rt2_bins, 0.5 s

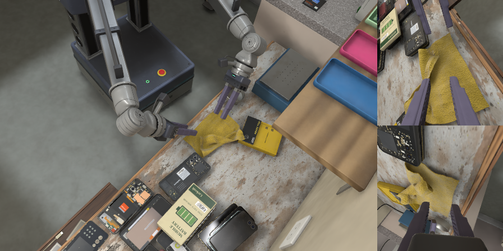R 760 -280 817, 23 70 -68, -92 -7 -39, 32. L 779 -159 822, 26 -71 -66, -86 13 -49, 29. Camera 1074 -638 1740, -31 35 -88, 65 76 7

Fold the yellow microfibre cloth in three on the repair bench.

0 127 127 131 114 84 121 162 152 122 132 144 81 81 163
